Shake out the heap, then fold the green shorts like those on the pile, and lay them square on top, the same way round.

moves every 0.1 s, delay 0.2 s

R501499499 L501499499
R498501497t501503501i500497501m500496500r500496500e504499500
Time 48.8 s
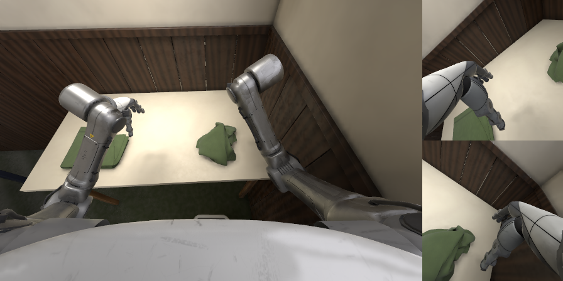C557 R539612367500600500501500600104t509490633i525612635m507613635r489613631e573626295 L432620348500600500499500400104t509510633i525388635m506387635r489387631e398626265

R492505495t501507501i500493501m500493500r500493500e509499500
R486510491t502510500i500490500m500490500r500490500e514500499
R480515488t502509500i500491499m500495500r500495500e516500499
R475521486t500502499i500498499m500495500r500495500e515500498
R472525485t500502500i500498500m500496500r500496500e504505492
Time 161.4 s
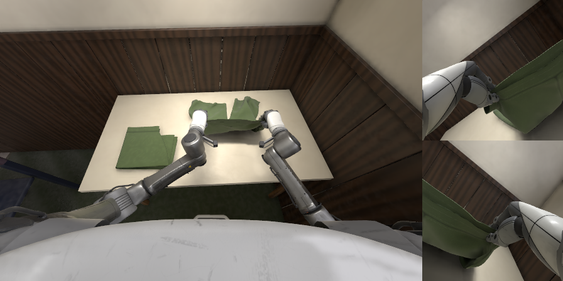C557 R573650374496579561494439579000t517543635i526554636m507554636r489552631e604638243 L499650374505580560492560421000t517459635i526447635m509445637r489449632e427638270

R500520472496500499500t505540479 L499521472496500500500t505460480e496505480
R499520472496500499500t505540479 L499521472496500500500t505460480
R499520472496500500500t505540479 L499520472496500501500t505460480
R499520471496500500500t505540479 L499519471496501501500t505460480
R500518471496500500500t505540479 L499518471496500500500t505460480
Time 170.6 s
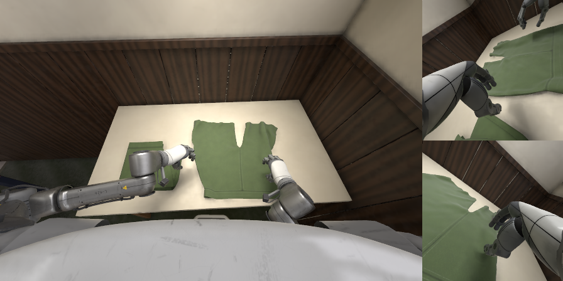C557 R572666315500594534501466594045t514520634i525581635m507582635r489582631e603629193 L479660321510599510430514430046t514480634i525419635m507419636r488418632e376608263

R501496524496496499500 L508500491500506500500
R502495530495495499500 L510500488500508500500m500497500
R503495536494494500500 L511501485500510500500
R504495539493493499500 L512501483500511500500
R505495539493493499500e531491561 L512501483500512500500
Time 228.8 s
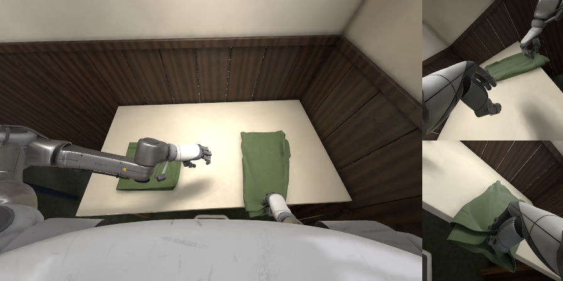C557 R571686280500600510501490600000t517538633i526552635m509553636r489551631e614613179 L496650316524597507408525471043t514479634i525420635m506420635r489420631e378582296

R500499497t504534484
R501497498501500500500t504534484
R501495498t504534484
Rt504534484
Rt504534484
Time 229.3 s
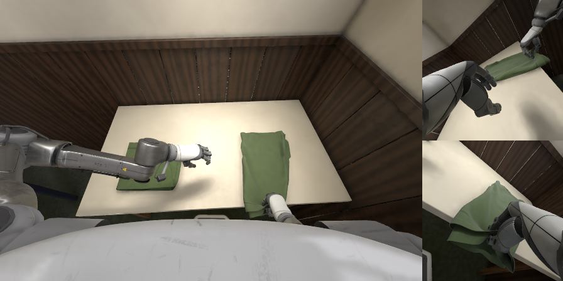C557 R571686280500600510501490600000t517538633i526552635m509553636r489551631e615613179 L496651316524597507408525471043t514479634i525420635m506420635r489420631e378582296

Rt504534484
Rt504534484
Rt504533485
Rt502527489i495486493m497493495r500505501
Rt498503499i501512502m498514501r500520503
Rt495475502i499536502m501537501r500537501
Rt494465502i500541501m499536500r500538499
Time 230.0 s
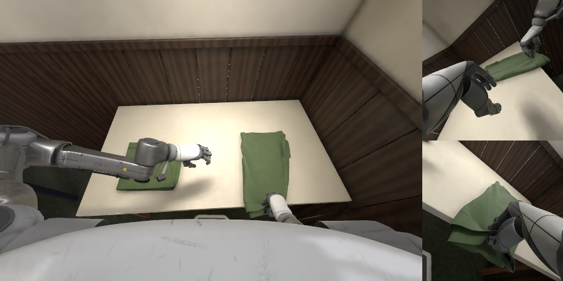C557 R571685280500599510501490599000t517538633i526552635m508553636r489552632e615612178 L496651316524597507408525471043t514479634i525420635m506420635r489420631e378582296

Rt495468500i497530498m499523498r500523497
Rt498486499i498514498m498512498r500511498
Rt500497499
hold
hold
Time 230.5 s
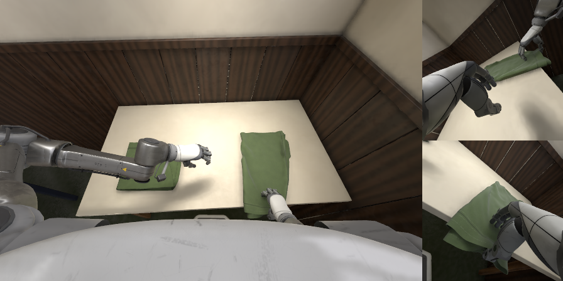C557 R571685279500599510501490599072t511505634i525595636m506593636r489595631e615612178 L496651316524597507408525471043t514479634i525420635m506420635r489420631e378582296

hold
R500497497502502500500
R500494495503503500500
R499490491504505500500
R499488490505507500500
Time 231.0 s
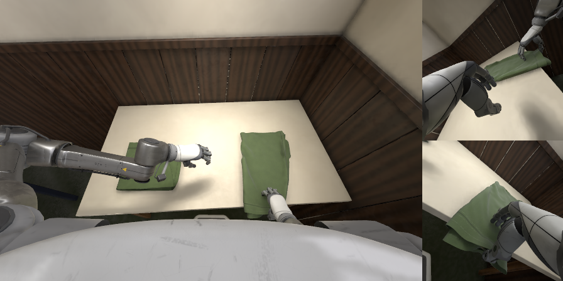C557 R571684279500599511502489599075t511506634i525597636m506596635r489597631e614612177 L496651316524597507408525471043t514479634i525420635m506420635r489420631e378582296

R499488489507508499500
R499490488508509499500
R500494488508509499500
R500499489509509498500e456493477
R500502490509508497500e456493481
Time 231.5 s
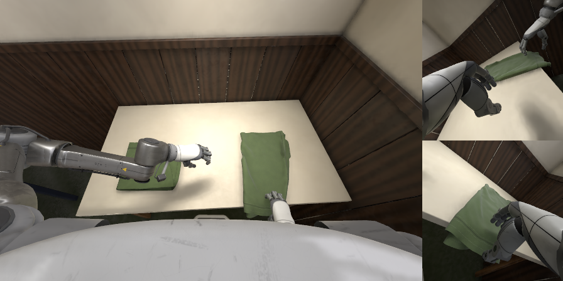C557 R571679275503598520513480597075t511506634i525597636m506596635r489597631e599608164 L496651316524597507408525471043t514479634i525420635m506420635r489420631e378582296

R499503489509508497500e462493485
R499505489509508498500e478495492
R500506491509507498500e494499498
R501506494509507498500e503503503
R500507496508507498500e505506506
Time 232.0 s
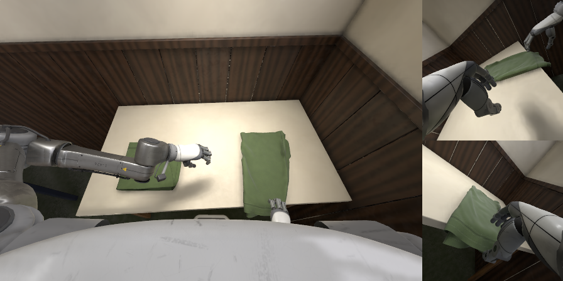C557 R571679270512593534527464589075t511506634i525597635m506596635r489597631e579604155 L496650316524597507408525471043t514479634i525420635m506420635r489420631e378582296

R500510498507505498500e504509508
R500513499505504498500e503511509
R500512499503503499500e501510508
R500509499502502499500e500507506
R500505499e499503503
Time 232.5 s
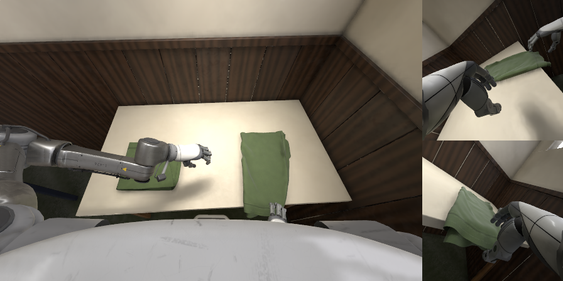C557 R571683269521586546535449578075t511506634i525597635m506596635r489597631e581608158 L496650316524597507408525471043t514479634i525420635m506420635r489420631e378582296

Re499501501
hold
hold
Rt501509500i500506500m500509500r500509500
Rt504523500i500512498m500516499r499516498
Ri500516497m499516499r498516497
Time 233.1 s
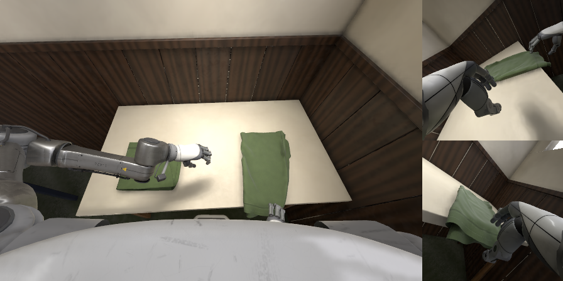C557 R571686269523585548536447577075t511506634i525597636m506597636r489598631e581610159 L496650316524597507408525471043t514479634i525420635m506420635r489420631e378582296

Rt502514500i500516496m499516497r497516496
Ri501515495m500516496r498515495
Ri501515494m500516496r498515494
Ri501515493m500513496r499512495
Ri501514492m500510497r499508497
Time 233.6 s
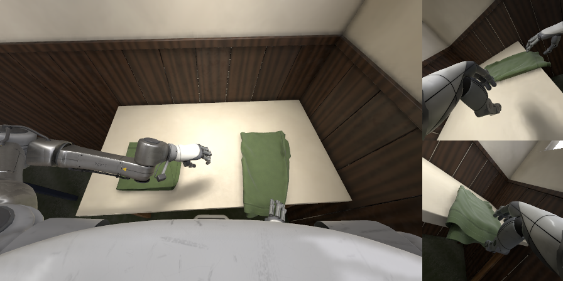C557 R571686269523585547536447577078t515529634i526621630m506624632r486624626e581610159 L496650316524597507408525471043t514479634i525420635m506420635r489420631e378582296

Ri501511493m500508498r500505498
Rm500506498r500505498
Rm500505498r500505498
Rm500505498r500504498
R501500499501500500500t500501500m500504499r500503499
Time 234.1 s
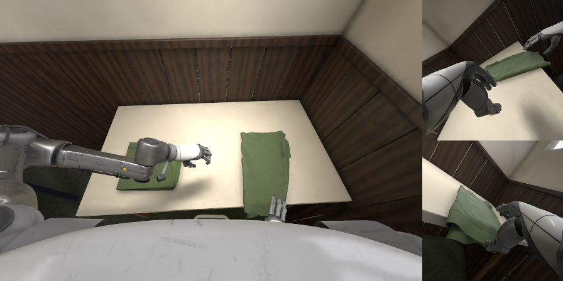C557 R571686269523585547536447577094t515529634i527640620m505639628r485637621e581610159 L496650316524597507408525471043t514479634i525420635m506420635r489420631e378582296

R501503498t500502499m500504499
R501505497502500499500t500501499m500503499
R500508497503500499500
R500510497503500499500
R501512497504500498500t500501499
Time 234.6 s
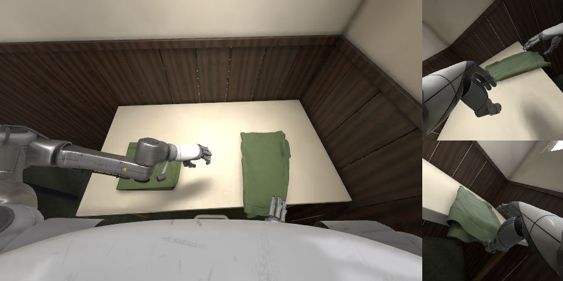C557 R571687268523584549536446576096t515531633i527640620m505646626r485641619e582610160 L496650316524597507408525471043t514479634i525420635m506420635r489420631e378582296

R501513498504500498500t500502499
R500512499503500498500
R500511502502500499500t500502499
R500509506501500500500
R500507511
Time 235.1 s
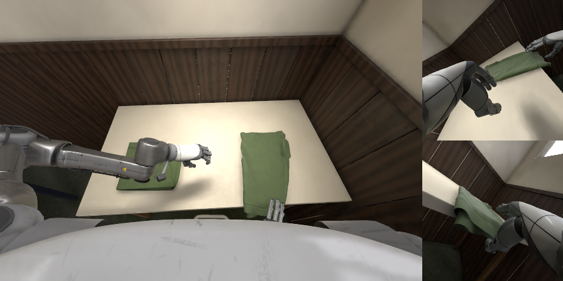C557 R571694268527579555534439572095t516532632i527640620m505646625r485641619e584615165 L496650316524597507408525471043t514479634i525420635m506420635r489420631e378582296

R501503513
R501500513e494506505
R500497512
R500495510
R501492508
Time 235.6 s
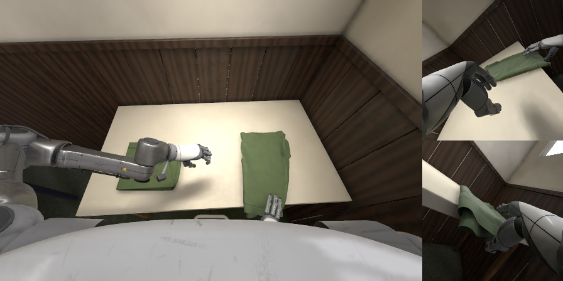C557 R571696274526579555534439571094t516533631i527640620m505646625r485641619e583619169 L496650316524597507408525471043t514479634i525420635m506420635r489420631e378582296

R501489506t500499500
R500487503
R500486502
R500487501
R500489501
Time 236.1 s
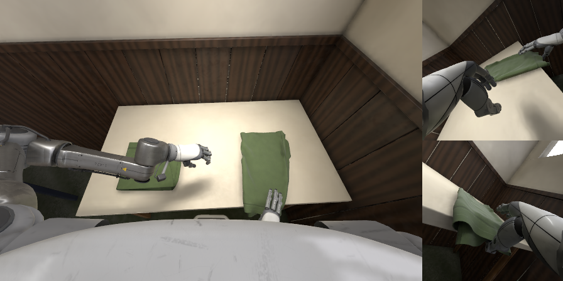C557 R571691278526579555534439572095t516532632i527640620m505646625r485641619e582619168 L496650316524597507408525471043t514479634i525420635m506420635r489420631e378582296

R501492500
R501494499
hold
hold
hold
